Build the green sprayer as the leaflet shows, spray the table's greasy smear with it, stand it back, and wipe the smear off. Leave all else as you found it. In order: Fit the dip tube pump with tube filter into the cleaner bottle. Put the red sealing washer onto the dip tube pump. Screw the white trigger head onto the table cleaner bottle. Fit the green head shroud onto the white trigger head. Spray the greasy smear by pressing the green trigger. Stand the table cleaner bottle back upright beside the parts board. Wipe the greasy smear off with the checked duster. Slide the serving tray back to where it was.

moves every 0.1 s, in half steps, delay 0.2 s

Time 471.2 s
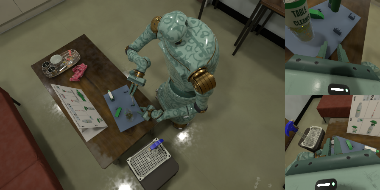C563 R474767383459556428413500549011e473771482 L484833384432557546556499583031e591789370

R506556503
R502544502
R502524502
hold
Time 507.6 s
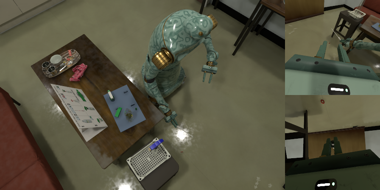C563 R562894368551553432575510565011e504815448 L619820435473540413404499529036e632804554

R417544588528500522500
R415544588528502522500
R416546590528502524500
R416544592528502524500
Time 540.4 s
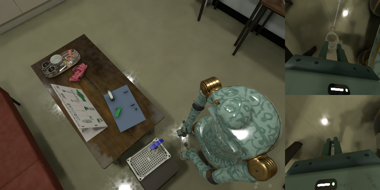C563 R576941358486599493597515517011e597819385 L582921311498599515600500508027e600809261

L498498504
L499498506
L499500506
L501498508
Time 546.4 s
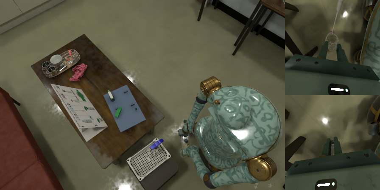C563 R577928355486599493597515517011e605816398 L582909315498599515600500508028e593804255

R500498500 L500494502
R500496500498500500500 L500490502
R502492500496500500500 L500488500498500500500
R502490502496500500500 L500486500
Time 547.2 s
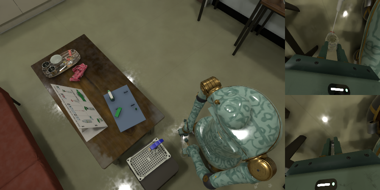C563 R577926355486598490597516516011e605815401 L582905315499599513600500508028e591803254

R500488502492500501500 L500478502
R500488500492500501500 L500478504496500500500
R500488500494500499500 L500478502
R500488502494500499500 L500478504498500500500
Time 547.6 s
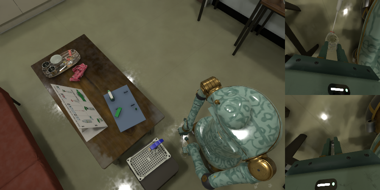C563 R577923355487598485598516515011e605814405 L582901316499599510600500508028e589801254

R500488502492500501500 L500478502496500498500
R500486502492500501500 L500478504
R500486500494500499500 L500478504496500500500
R500488498494500499500 L500478504
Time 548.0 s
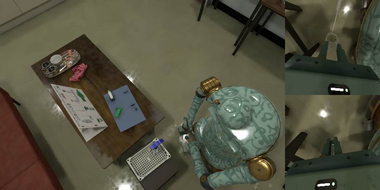C563 R577921355487597480598516515011e605813409 L582896317499600507600500508028e586799254

R500488500492500501500 L500478502498500500500
R500488500492500501500 L500480502496500498500
R500490500494500501500 L500482504
R502492500496500498500 L500484502498500500500
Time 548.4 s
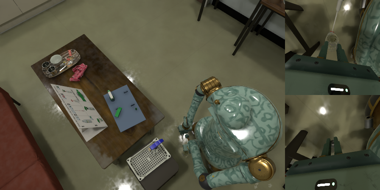C563 R577918355487596475598516514011e605811413 L582892317499600505600500508028e584797254

R502492500 L500488500
R500494500498500500500 L500492502498500500500
L500494502
hold
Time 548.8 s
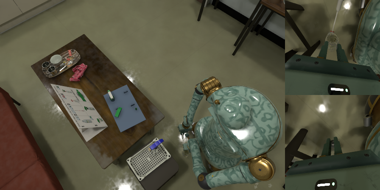C563 R577916355488595472598516513011e604810415 L582889318500600503600500508028e582795254

hold
hold
R500498502498500500500 L500496500
R500496502496500500500 L500492500
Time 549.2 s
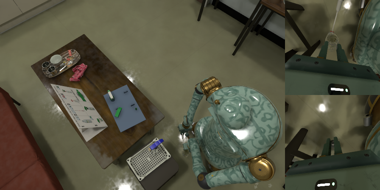C563 R577916355488595471598517513011e604810416 L582888318500600503600500508028e582795255

R500494500494500501500 L500488500498500500500
R500494500494500499500 L500484498
R500492502492500499500 L502480500
R498490502490500499500 L502478500
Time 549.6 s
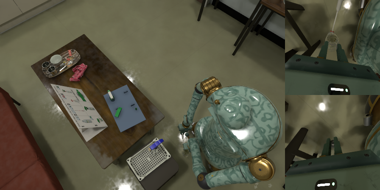C563 R577915356488594469598517513011e604809417 L581887318500600502600500508028e581794255

R500490502488500499500 L500478500498500500500
R500492502490500501500 L500478500
R500492500490500499500 L502476500498500500500
R500492500488500499500 L500476500
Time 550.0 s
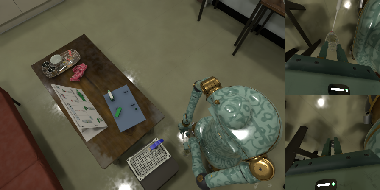C563 R577914356489592463598517511011e601808420 L581882318500600501600500508028e579792254

R500492500488498499500 L500476502
R502492500490498499500 L500478500498500500500
R502490500490500499500 L500478500
R500490500490500499500 L500478500
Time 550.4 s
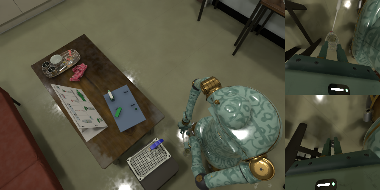C563 R577912356489589455598517510011e598806423 L582878318500600500600500508028e577789253

R500492498488500499500 L502476500498500498500
R500492498488500499500 L500476500
R500492500490500499500 L500476500
R502492500490500501500 L502478500
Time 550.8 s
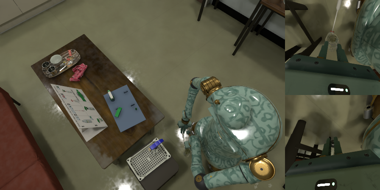C563 R577910356490585448598517509011e595805425 L582873317500600499600500508028e575786253

R502492500490500501500 L500478500498500500500
R502492498490500499500 L500478500
R500492498490500499500 L502480500498500500500
R500492498492500499500 L500484500
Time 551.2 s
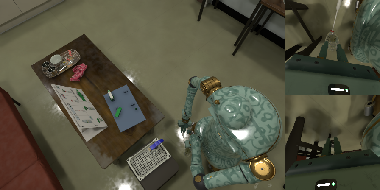C563 R577909356490581442598518508011e592804427 L581868317500600498600500508028e573784253

R500494500494500499500 L500486500
L500490500
R500498498498500500500 L500494500
hold
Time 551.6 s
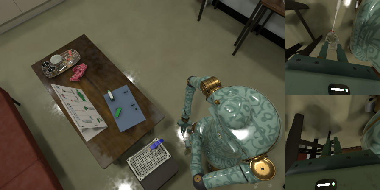C563 R577908355491577437598517506011e589803427 L582865317500600497600500508028e572782253

hold
R502500500
hold
L502494498
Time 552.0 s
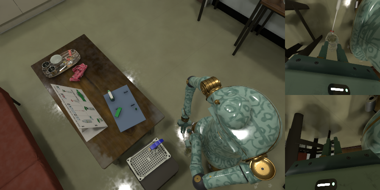C563 R577907355491577436598517506011e588803427 L582864317500600498600500508028e572781253

R500498500 L502490496
R500496500498500500500 L501480490
R500494502496500500500 L501472486
R500494502494500501500 L503472484502500500500
